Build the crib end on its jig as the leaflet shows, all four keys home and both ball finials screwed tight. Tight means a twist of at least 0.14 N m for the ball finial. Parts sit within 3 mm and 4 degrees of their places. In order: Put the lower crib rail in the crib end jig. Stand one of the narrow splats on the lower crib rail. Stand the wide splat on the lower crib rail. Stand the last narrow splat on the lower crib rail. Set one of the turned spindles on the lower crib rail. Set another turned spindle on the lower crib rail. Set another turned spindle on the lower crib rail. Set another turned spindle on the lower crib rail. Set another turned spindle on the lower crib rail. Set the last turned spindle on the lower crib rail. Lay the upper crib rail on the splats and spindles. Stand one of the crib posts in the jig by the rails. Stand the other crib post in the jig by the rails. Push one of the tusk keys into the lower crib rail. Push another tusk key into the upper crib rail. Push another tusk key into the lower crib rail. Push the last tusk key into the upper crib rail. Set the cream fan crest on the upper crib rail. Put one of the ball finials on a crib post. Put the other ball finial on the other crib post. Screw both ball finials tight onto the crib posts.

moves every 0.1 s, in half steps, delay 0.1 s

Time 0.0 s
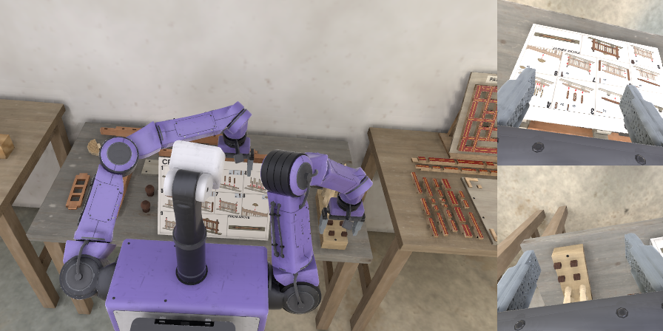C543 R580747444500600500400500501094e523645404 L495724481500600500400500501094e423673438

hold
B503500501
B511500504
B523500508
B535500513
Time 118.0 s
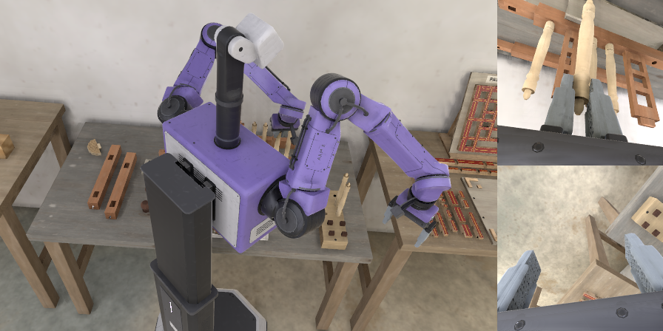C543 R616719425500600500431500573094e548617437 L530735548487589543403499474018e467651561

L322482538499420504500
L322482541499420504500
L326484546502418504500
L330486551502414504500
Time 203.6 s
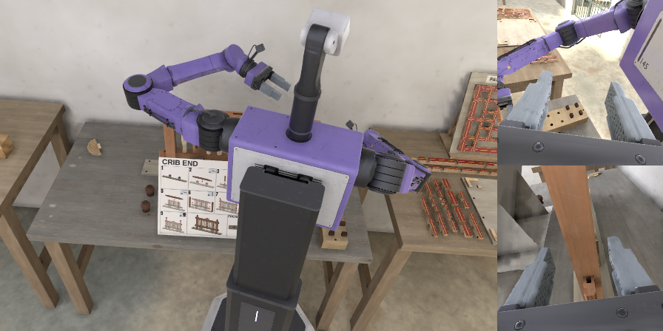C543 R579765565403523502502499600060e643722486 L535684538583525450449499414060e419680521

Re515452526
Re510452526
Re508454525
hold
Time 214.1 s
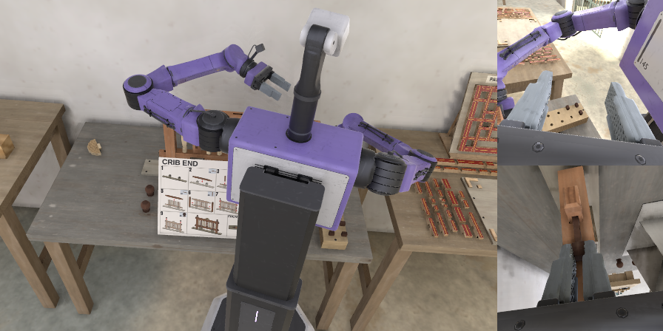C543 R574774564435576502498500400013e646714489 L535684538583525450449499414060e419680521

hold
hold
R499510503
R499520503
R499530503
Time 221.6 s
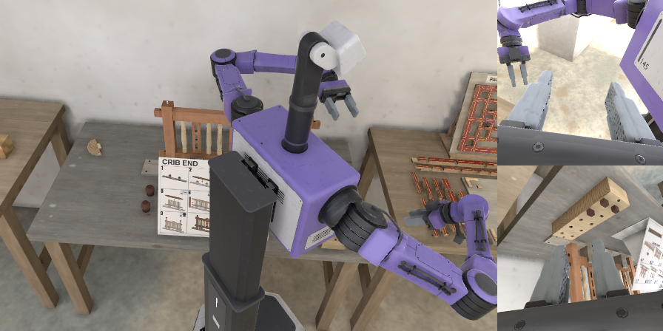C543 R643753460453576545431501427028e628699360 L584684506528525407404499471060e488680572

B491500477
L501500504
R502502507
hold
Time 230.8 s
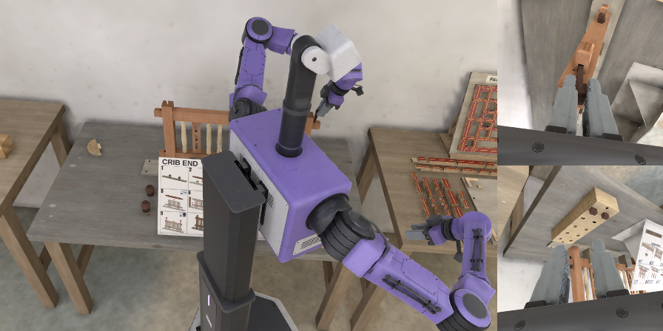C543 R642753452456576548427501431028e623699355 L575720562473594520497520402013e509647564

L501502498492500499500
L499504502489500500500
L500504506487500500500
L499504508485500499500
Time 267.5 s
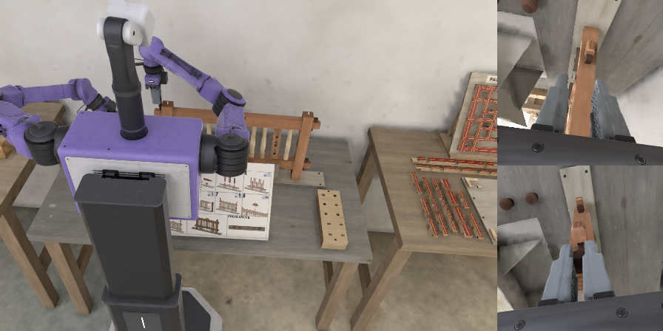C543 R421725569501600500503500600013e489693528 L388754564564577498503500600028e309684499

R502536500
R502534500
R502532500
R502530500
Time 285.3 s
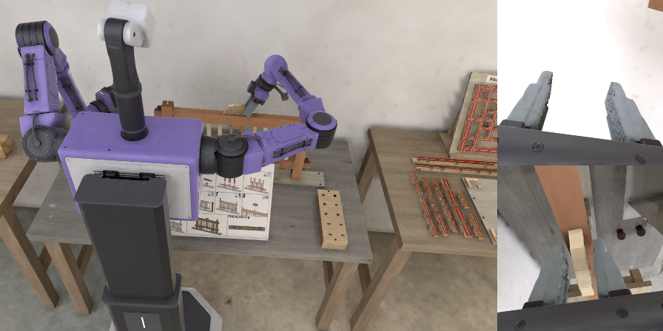C543 R506726566458591500497499400030e558681487 L397717570550492586517599500060e355641516

R529424491 L512648421441450453500
R503436459 L514646416441450453500
R470458424 L513644410441452452500
R442484401 L510640407439452452500
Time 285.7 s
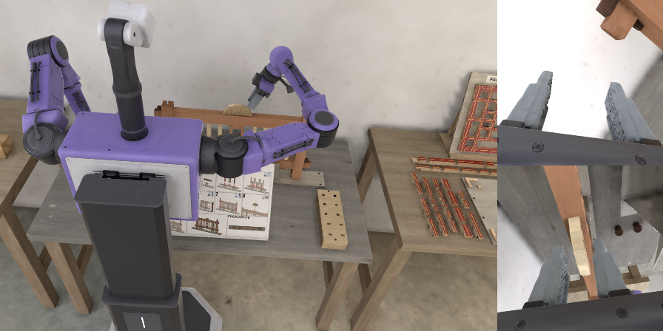C543 R509717565458591501497499400030e559679486 L399737560529508595541589480060e355655524

R433498396 L509636403439452452500
R440504413 L511632401439452454500
R456506437 L515628398441452453500
R473504464 L518624395439452454500
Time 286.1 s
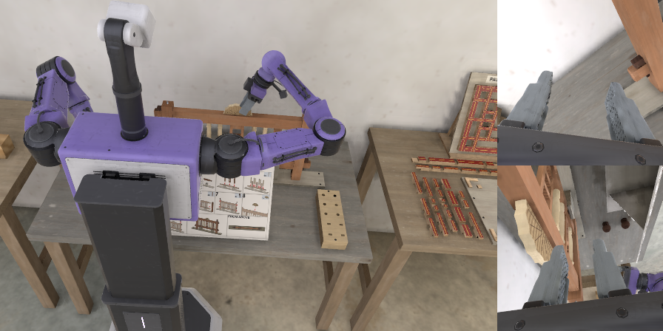C543 R500715550458591501497500400030e562679476 L400759546509534594568566469060e353676529

L520620393439452454500
L525614390439454454500
R497500496 L529608387439454454500
L535602384439454456500
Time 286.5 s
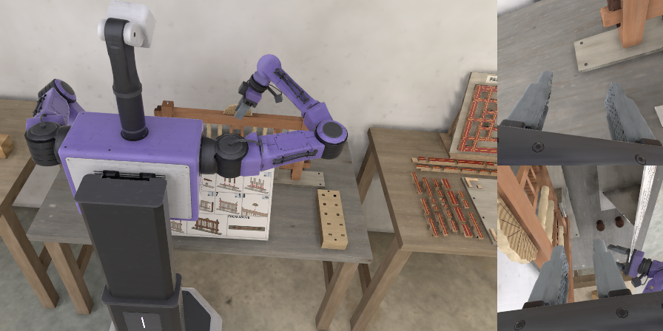C543 R497715546458591501497499400030e563679474 L404778529498562579589536473060e349696527

L539594386442454457500
L536578404451462464500
L530556426463470472500
L519534456476482482500
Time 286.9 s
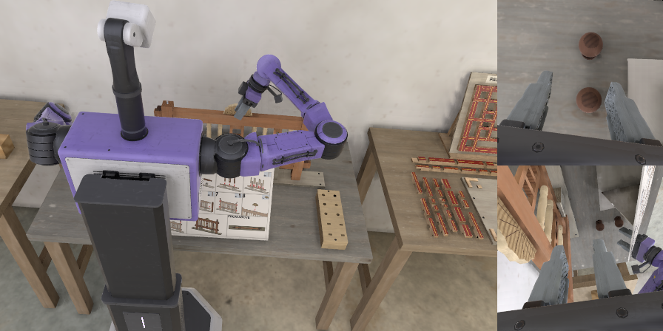C543 R497715545458591500497499400030e563679474 L409793512498583556599509490060e343713519

hold
hold
hold
hold
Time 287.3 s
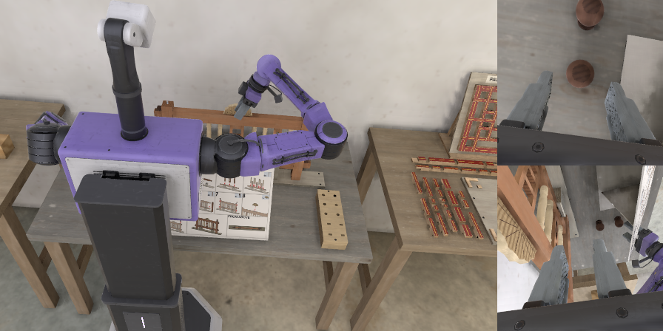C543 R497715545458591500497499400030e563679474 L411797506501588547600500497060e341718516

L501514506
L500530514
L500550524
L501558528
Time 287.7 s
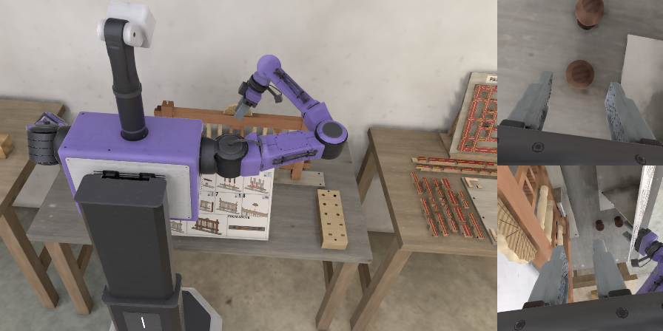C543 R497715545458591500497499400030e563679474 L412799507501588547600500497060e341718515

L501556528
L500544524
L500528514
L499514508
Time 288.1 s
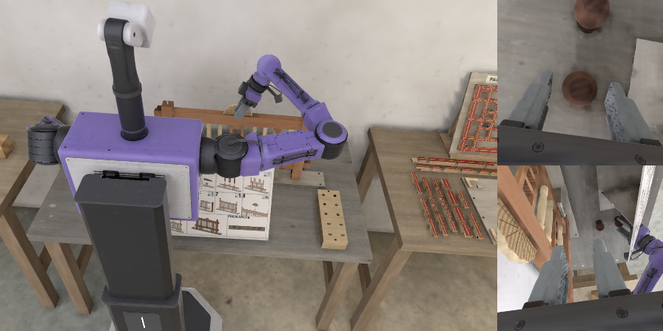C543 R497715546458591500497499400030e563679474 L412808511501588547600500497060e341721513

hold
hold
hold
L500500500500502500460
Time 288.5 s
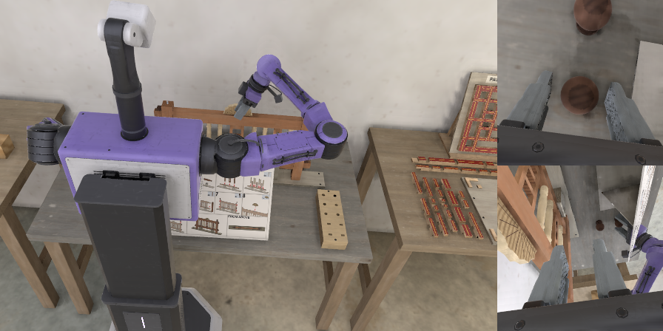C543 R497715546458591500497499400030e563679474 L412809512501588547600500497060e341722513

L500500500500502500460
L500500500500500500460
L500500500500500500464
hold
hold
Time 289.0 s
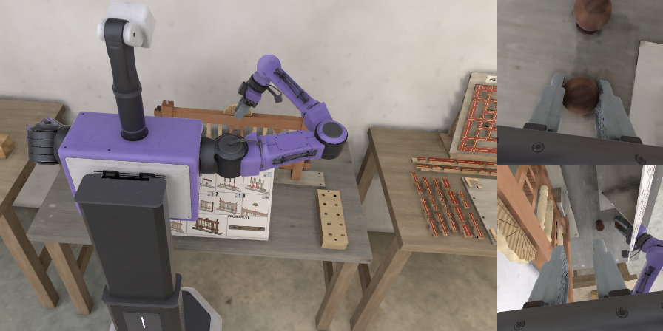C543 R497715546458591500497499400030e563679474 L412809512501588547600500497035e341722513

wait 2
L500476500
L498450500
L491412508498496498500
L483384519497492496500
L474366537495488497500
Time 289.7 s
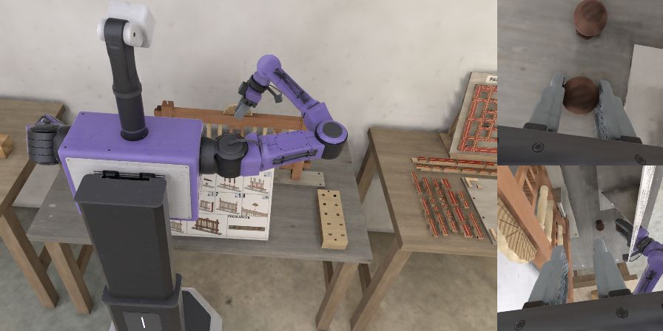C543 R497715546458591500497499400030e563679474 L411803513502588547600500497035e340719514

L471356556493486497500
L476352571494484499500
L486350580494484501500
L498350584494484501500
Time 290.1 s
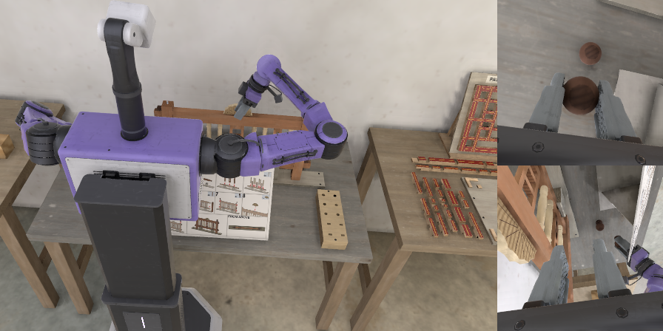C543 R497715545458591500497499400030e563679474 L407779521500590544600498505035e329702516

L511350583496482501500
L523350583498482502500
L533350582498480502500
L540352580500480502500
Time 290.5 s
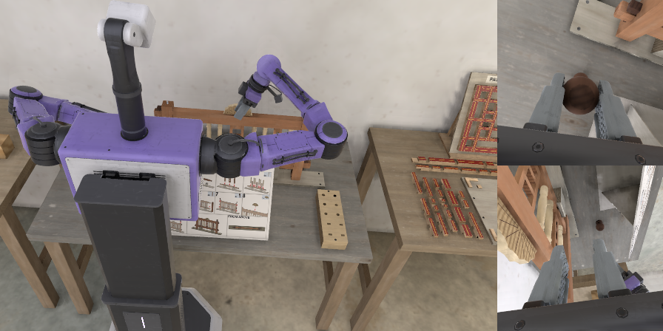C543 R497715545458591500497499400030e563679474 L408759533496591542599499513035e328692517

L548352577500480502500e553428533
L552356578502480502500e562428532
L557358581504480501500e574426530
L560364587504478501500e582426526
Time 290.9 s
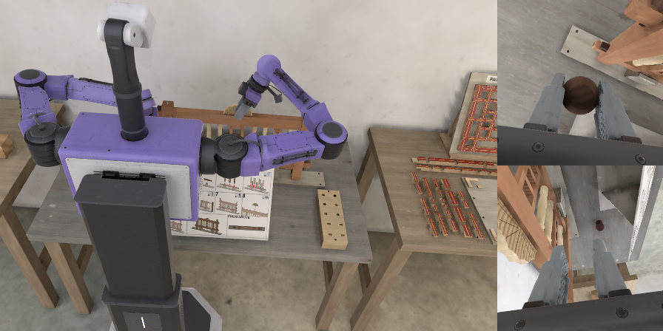C543 R497715546458591500497499400030e563679474 L416733547489591541597500525035e339678524

L561372595506476501500
L561394603506470501500
L557420604509466503500
L542464578506472501500
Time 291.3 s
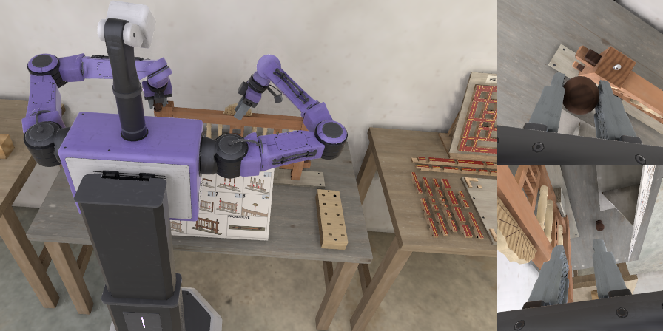C543 R497715545458591500497499400030e563679474 L425714562482590541592500539035e354667527

L524502546506484501500
L507518519
L499518506
hold
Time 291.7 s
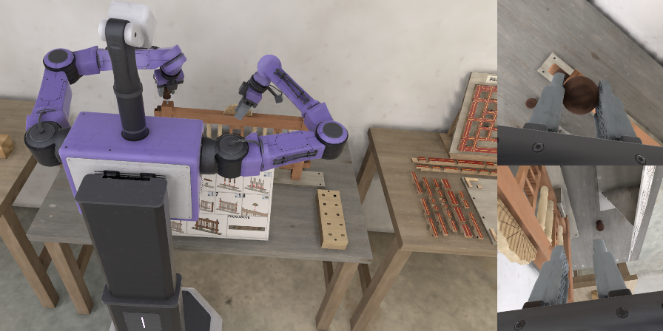C543 R497715546458591500497499400030e563679474 L429713570478588541588500547035e359667528

hold
hold
hold
L500506502
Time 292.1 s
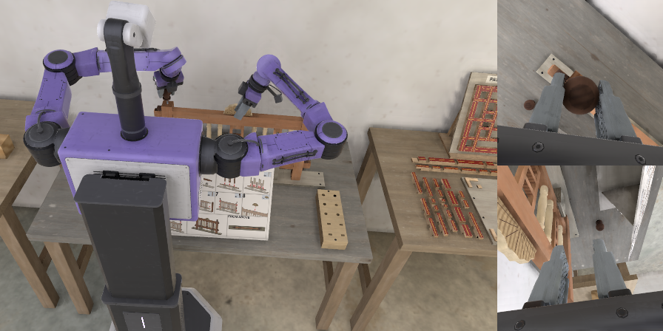C543 R497715546458591500497499400030e563679474 L429714570478588542588499547035e359668528

L500512502500498502500
L500516502
L500518502
L500516502
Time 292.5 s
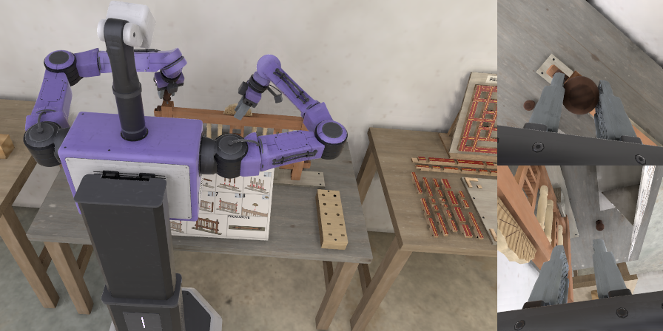C543 R497715545458591500497499400030e563679474 L429716570477588542588500548035e360668529

L500516500
L500516500
L500516498
hold
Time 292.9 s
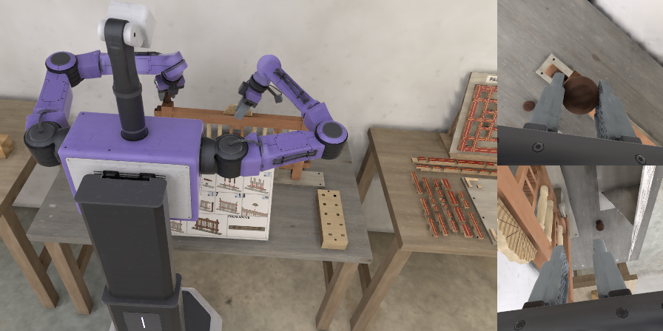C543 R497715546458591500497499400030e563679474 L429718570477588542588500548035e360670529

L500506500
hold
hold
R481514497494514499530 L500502500500500500517
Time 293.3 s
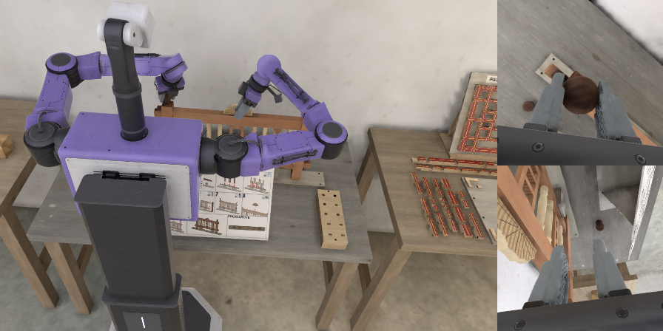C543 R497715545458591500497499400030e563679474 L429719570477588542588500548035e360670529

R461528497485530497500 L500500500
R430552492473554495500
R405568488464572492500 L500494498
R387582483458586491500e476504569 L503480491
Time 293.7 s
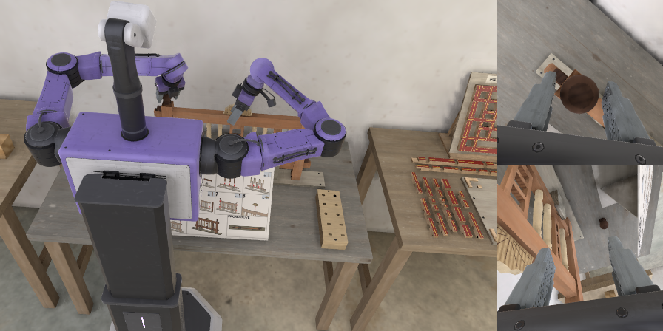C543 R489722545460592499474488404060e562679479 L430719570477588542588500548052e360670529

R379586483454592490500e464508585 L509462482
R377590481454596490500 L513436471
R377592481454596490500 L509424470
R377592481454598490500 L470438493
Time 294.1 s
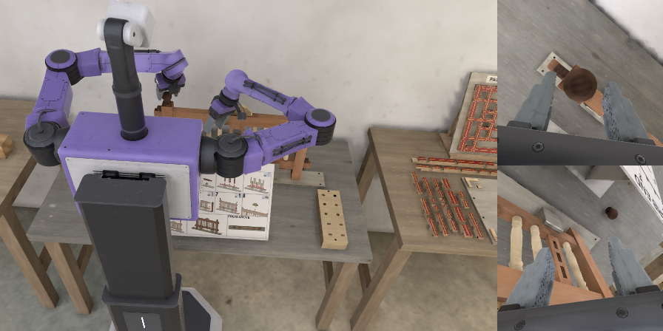C543 R472734543464593495436472429060e557680489 L431713568477588542588500548052e361667529

R375592481454598490500 L423466524
R373592482454598490500e418510598 L385496551
R371594482454596490500e405516596 L365516566
R375596481454596490500e400524589 L360530571
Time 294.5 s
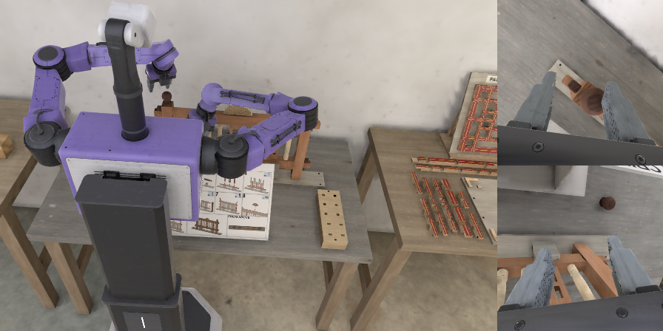C543 R453748540466593490409464479060e546680505 L420707571477588542588500548052e354663526

R379600481456596490500e395526581 L364534571
R387608481456596490500e392538570 L372536567e435526479
R393616482456594490500e393548559 L381536562500500500500e426538470
R402626483456592490500e400564544 L403528551
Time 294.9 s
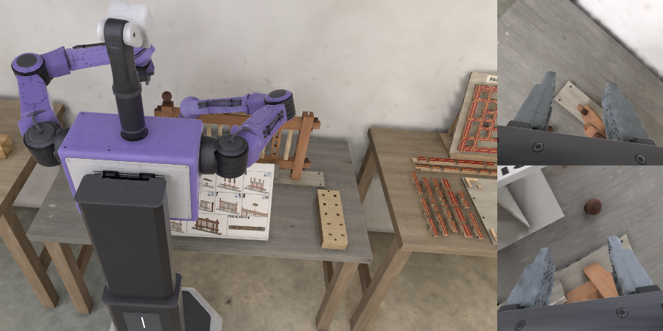C543 R433766536465592484413474541060e526686520 L397713583477588541588501548052e336669521

R412632485458586491500 L427522537
R425636489460578493500 L457512522
R440630492464570494500
R457608497471554497500e443572500
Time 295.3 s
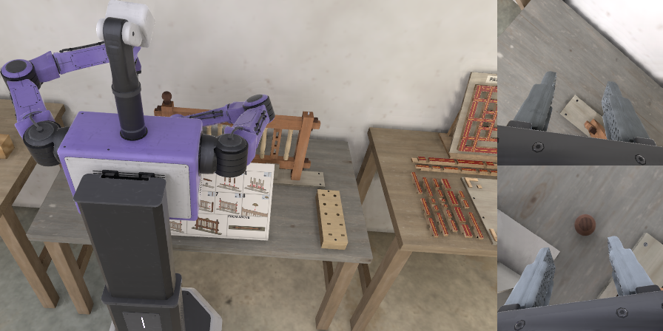C543 R421784535462590479435490575060e515694524 L388716588478588541588500548052e331672519

R471580499481538497500e462558494
R484548501490522500500e483540493
Re489516498
R498508502
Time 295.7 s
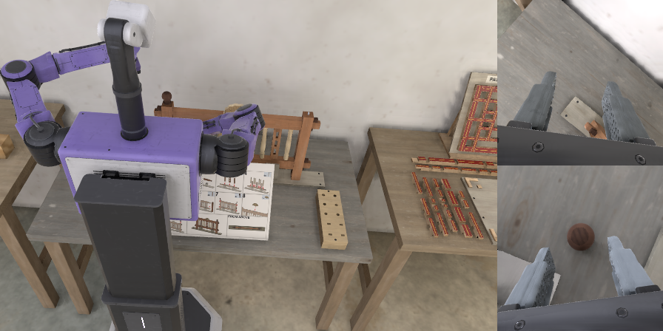C543 R416797534459588477452500588060e507704524 L388716588477588541588500548052e330673519

R500502500500502500500
hold
hold
R495514495
R486530490
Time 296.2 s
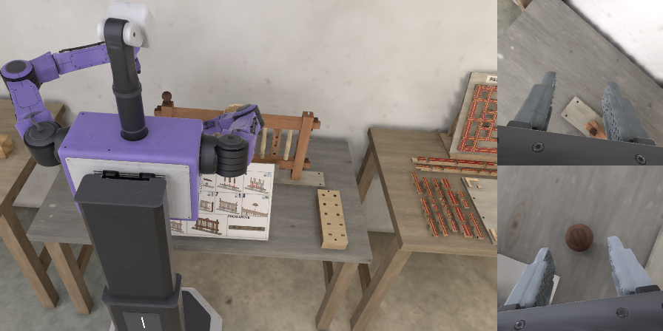C543 R416797534459588478453500588060e506704524 L388716588477588542588500548052e330673519

R479550485e472536493
R473560484e462544490
R473556484e465544488
R478546488
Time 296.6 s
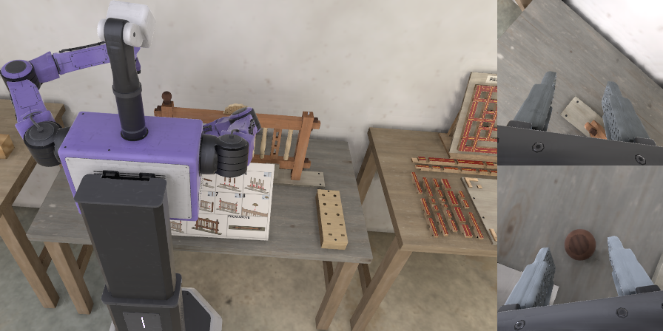C543 R413803533459588477453500588060e503708523 L388716588477588542588500548052e330673519

R486530492
R493516495
hold
hold
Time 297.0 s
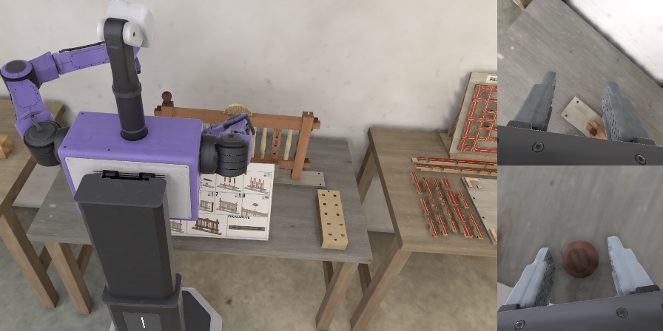C543 R411809531459588478453500588060e499713522 L388716588477588542588500548052e330673519

hold
R500500500500500500460
R500500500500500500460
R500500500500500500461
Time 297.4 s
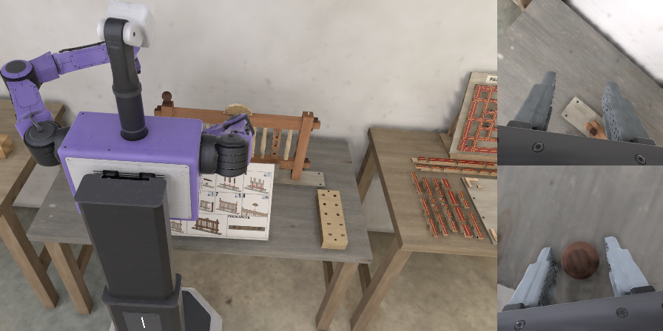C543 R410809531459588478453500588036e499713522 L388716588477588542588500548052e330673519

hold
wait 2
R500474500
R502446500500502500500
R513408506500508500500e538434520
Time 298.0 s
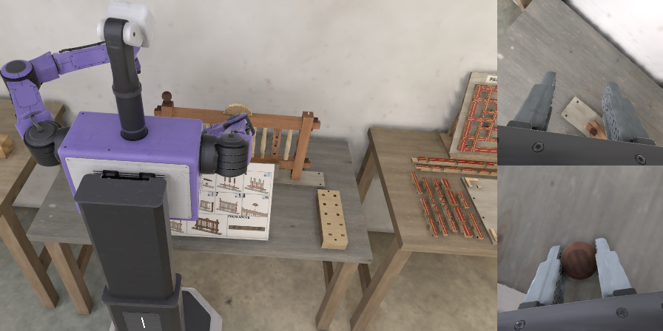C543 R410807531459588478453500588035e500710523 L388716588477588541588500548052e330673519

R528382511498516500500e560414518
R556368519498522498500e585400509
R581364524498526498500e605396496
R604370526498526498500e618396479
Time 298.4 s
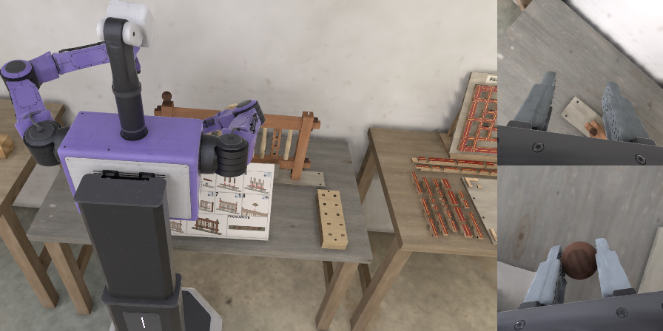C543 R417788534457589482462500593035e511696525 L388716588477588541588500548052e330673519

R618376526498526498500e625406462
R630384524498526498500e630418441
R636390523500526498500e633426424
R640394522500526500500e628438408
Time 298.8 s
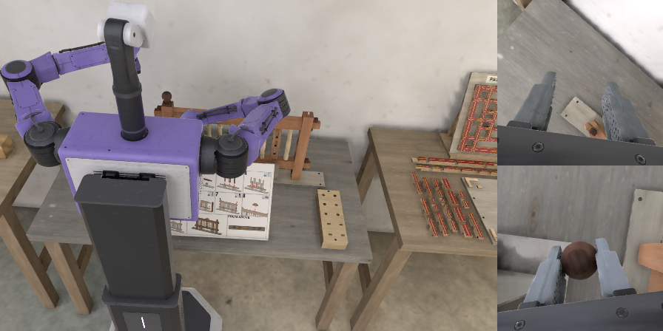C543 R436769538455589488476500597035e531682518 L388716588477588541588500548052e330673519

R644398519500524500500e620452396
R646404519500524500500e613464383
R647408519500524498500e602478376
R650410520500524498500e591490370
